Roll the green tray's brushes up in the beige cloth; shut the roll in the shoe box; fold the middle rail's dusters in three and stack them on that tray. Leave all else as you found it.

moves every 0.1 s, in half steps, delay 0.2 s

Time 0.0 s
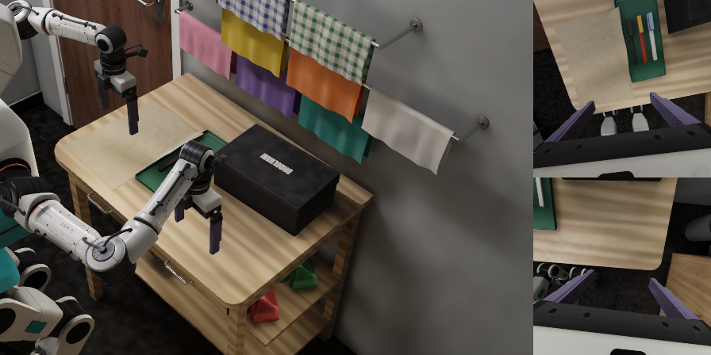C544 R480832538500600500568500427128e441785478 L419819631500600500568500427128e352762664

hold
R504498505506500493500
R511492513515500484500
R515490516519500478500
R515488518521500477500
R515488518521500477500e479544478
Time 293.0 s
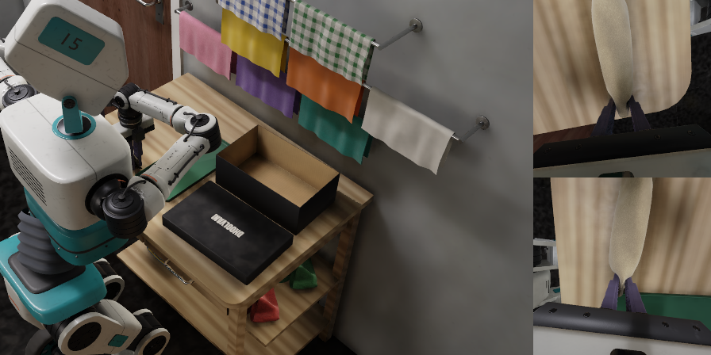C544 R426867635500600500573500568011e481787585 L389868675500600500427500432027e315793671

hold
R500502500500500500497 L500500500500500500497
hold
L500500500500500500497
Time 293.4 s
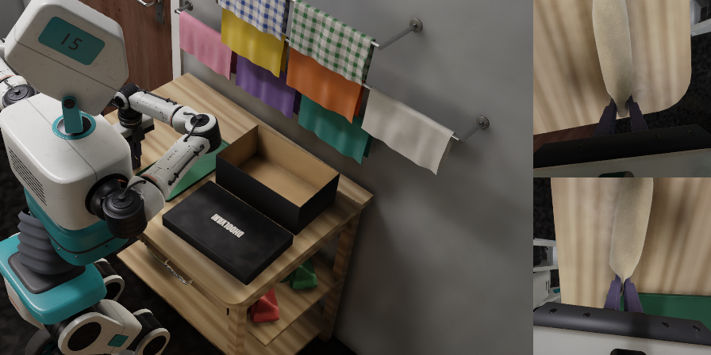C544 R426867635500600501573500568005e481787585 L389868675500600500427500432021e315793671

hold
L500500500500500500497
R500502500500500500506
L500500500500500500497
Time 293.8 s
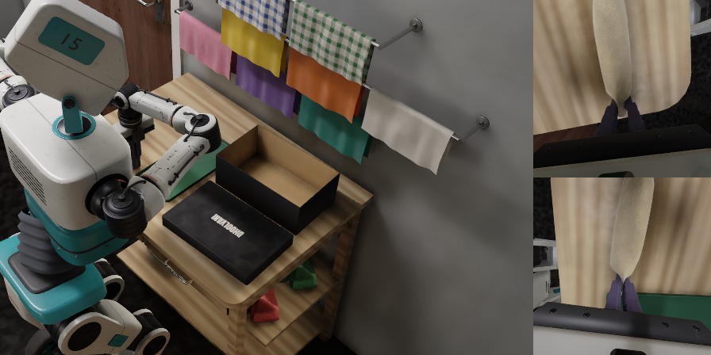C544 R426867635500600501573500568005e481787585 L389867675500600500427500432016e315793671

hold
L500500500500500500497
hold
L501500502500500500497
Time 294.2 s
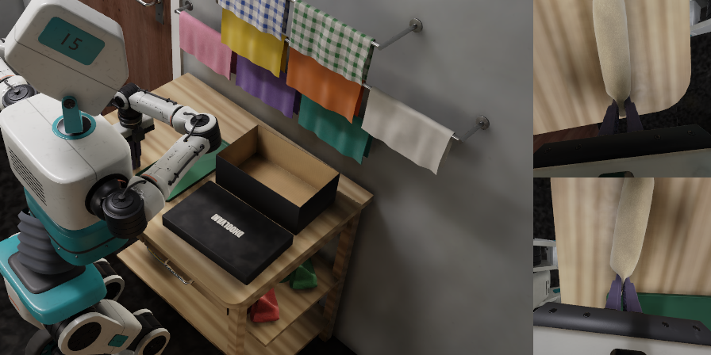C544 R426867635500600501573500568005e481787585 L389867675500600500427500432012e315793671

hold
hold
hold
L500502500500500500497
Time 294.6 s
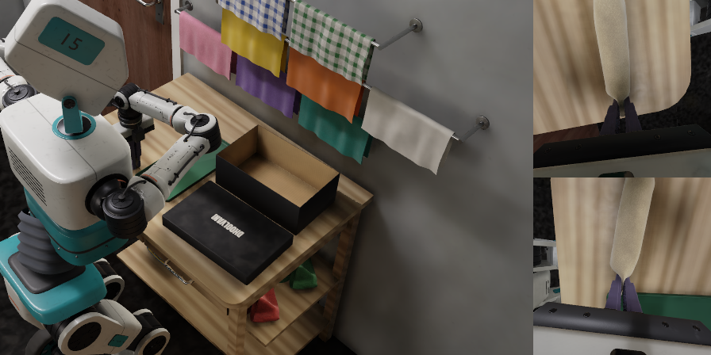C544 R426867635500600501573500568005e481787585 L390867675500600500427500432011e315793671

hold
hold
R500494500 L499494498
R499486503498498501500 L501486497
R499480503 L501480497502502499500
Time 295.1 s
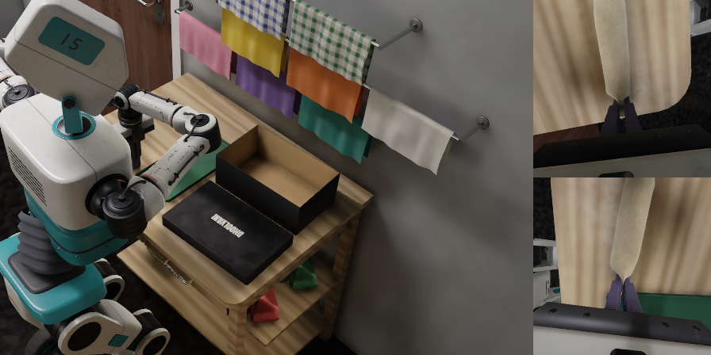C544 R426867635500600501573500568005e481787585 L390867675500600500427500432010e315793671

R498476501 L503474497
R500470500 L503470497
R504464499502500499500 L506464498
R507458497 L509458495501500497500
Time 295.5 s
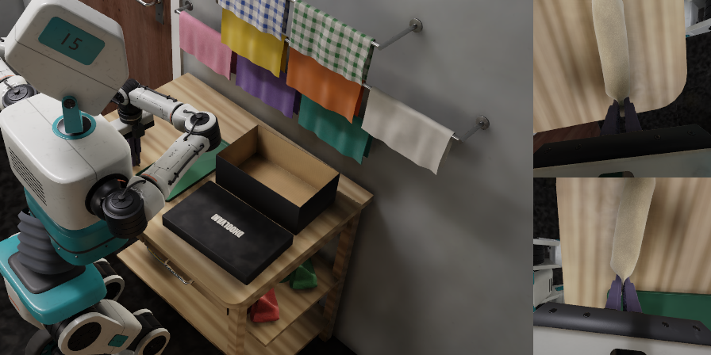C544 R426863636500600500573500569005e481785585 L390863674500600501426501432010e315793671

R509454496501500497500 L514454492
R513452495503500497500e508466488 L515454490501500497500
R517450494e511464485 L517454489501500497500
R522450490504500499500 L523452487503500497500
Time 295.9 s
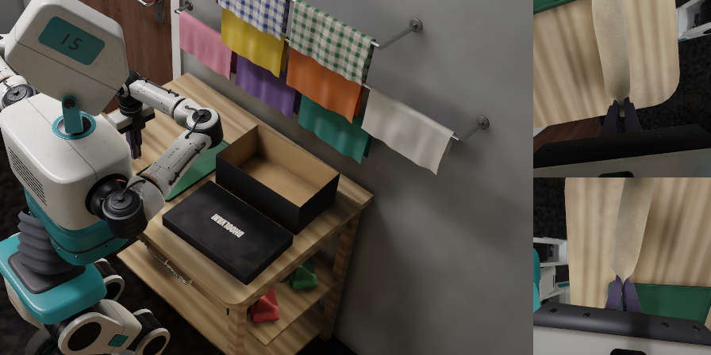C544 R428854635502600501573498569005e482779583 L392853673501600502426502432010e316792672

R530452489503500497500 L531452486503498497500
R537452486503500497500 L540454483503498497500
R547452484503498497500 L548454480502498495500e543466522
R555452481505496496500 L553454476502498495500
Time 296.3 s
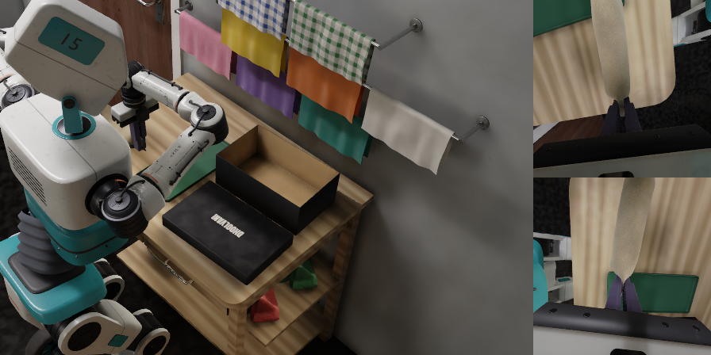C544 R434843632504600504573495569005e487773578 L397843671504600505427506432010e322788676

R561454481505498496500 L558454474504498494500
R563460480505498496500 L560460473504496494500
R563466480504498494500 L563466474502496495500
R565470480504496494500 L565472473502498495500
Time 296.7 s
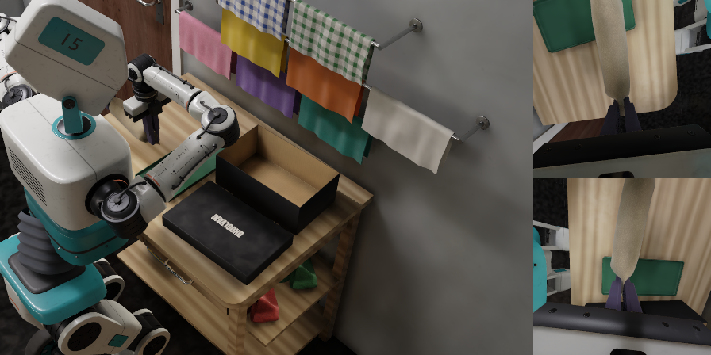C544 R446833628507600507571490570005e495769569 L409833666507599508428511431010e335779681

R568474481503496497500e532486449 L567476475504498494500
R574476481503498497500 L572478475504498494500
R576478480505498496500 L574478474504498494500
R578482481505496496500 L577482473504496494500e577462494
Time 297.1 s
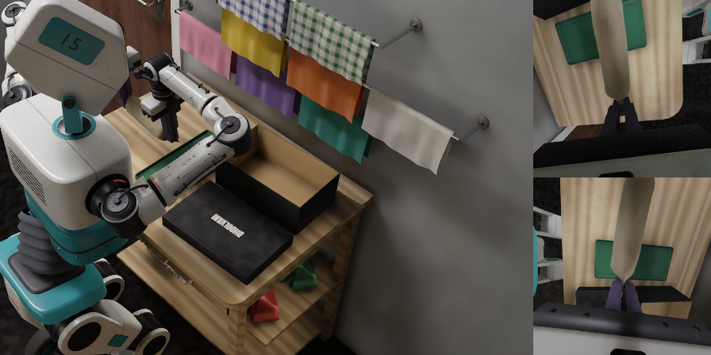C544 R461827624510599510569486571005e503766558 L423827660509599511430515430010e351771683

R582484480505496496500 L580484474504496494500
R582488480505496496500 L582488473502498495500
R581490478505498496500 L582492473502498495500
R583494477503498497500 L582494473504498494500
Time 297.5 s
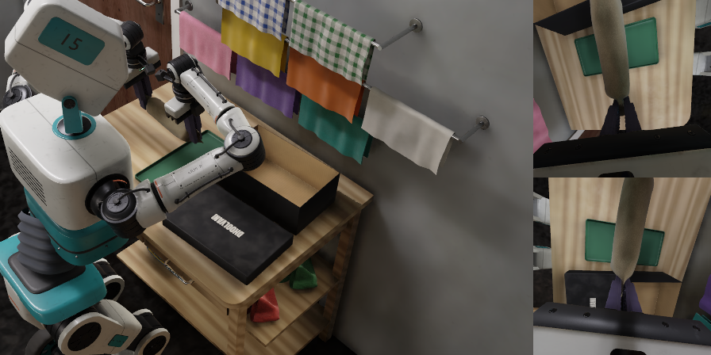C544 R478823619513598514567482572005e510768546 L439823655512598515433519428010e369764682

R583496477503496497500 L583496471504498494500e576480474
R588498478505496496500 L586496472502498495500
R587498476505498496500e513510444 L587496471502498495500
R587500476503498497500e511510449 L586498472502498495500
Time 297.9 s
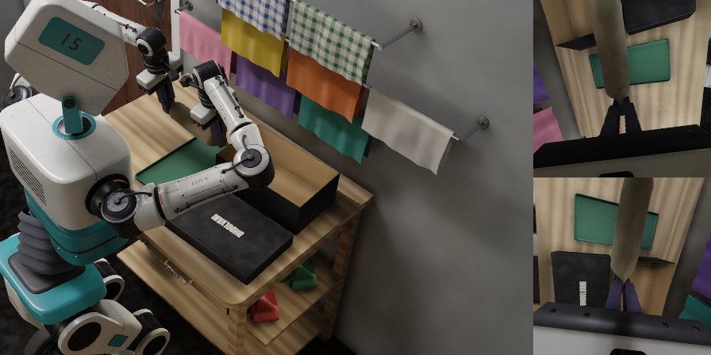C544 R496822614515598516565478573005e514771533 L457822649514597517435522428010e386761676

R585498476503498497500e509514456 L584500473502498495500
R581500478e507512461 L582500473
R578500479502498499500 L576500476501500497500
R572500481 L573500477501498497500
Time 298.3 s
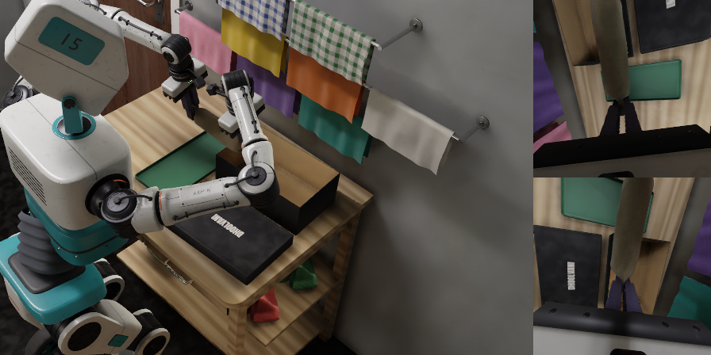C544 R515822609516597519563475573005e516774523 L475822643515597519436525427010e402760668

R568502481502498499500 L568502476
R565502480 L564502478
R561502481500498500500 L562500479
R556502485 L558502483501500497500
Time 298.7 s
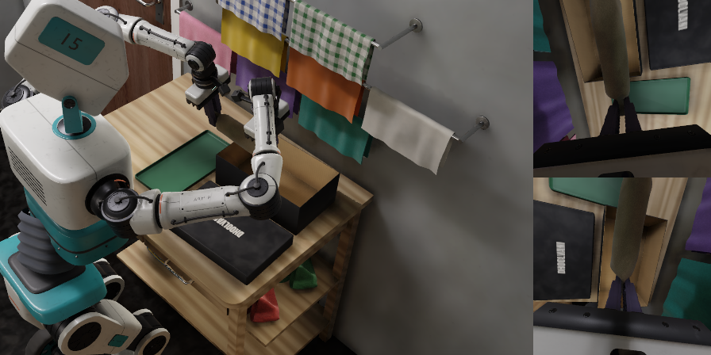C544 R531822605516597520563475574005e517776518 L490822638515597520437525426010e415762658

R551504487 L550504485
R543504490 L544504488
R538506492502498499500 L540504491
R534508494 L536506493e521506466
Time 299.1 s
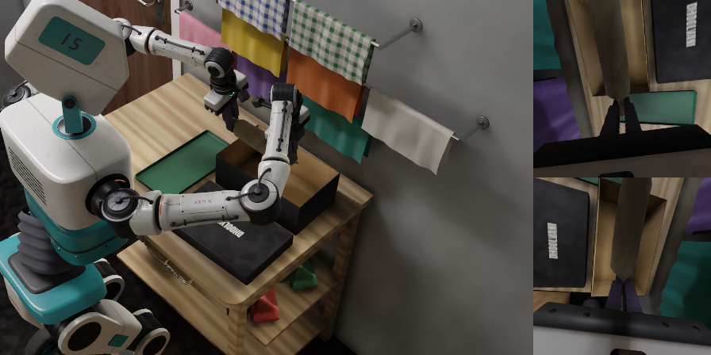C544 R543823601516597519562475574005e517778517 L502823634515597520438525426010e423764649

R530508495e500498500 L532508494
R526508496 L528506496499498498500
R521508499 L523508498499498498500
R511508500 L513506500
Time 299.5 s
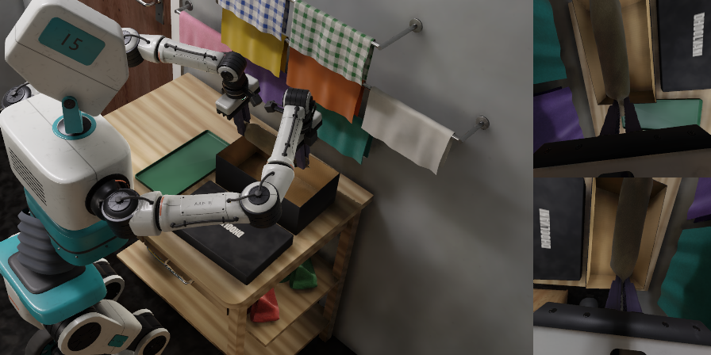C544 R550824600516597520562474575005e517778517 L509824632516597520438525426010e428766641

hold
R499500503
hold
L502500499
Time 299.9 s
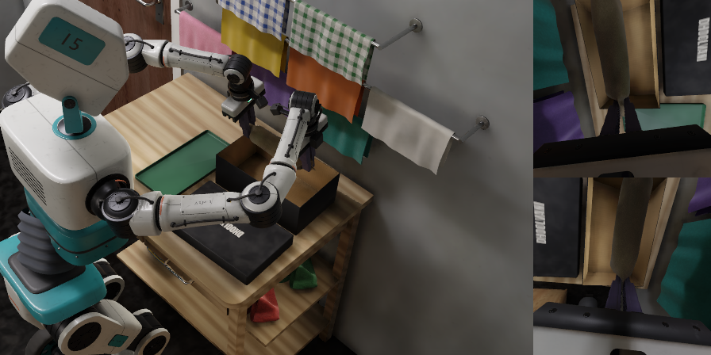C544 R552825599516597520561474575005e518778517 L511825632516597520438526426010e429767640

R501504502 L503502501
R503522507 L507520508
R507542512499500498500 L515542516
R512554515 L517554517499500498500
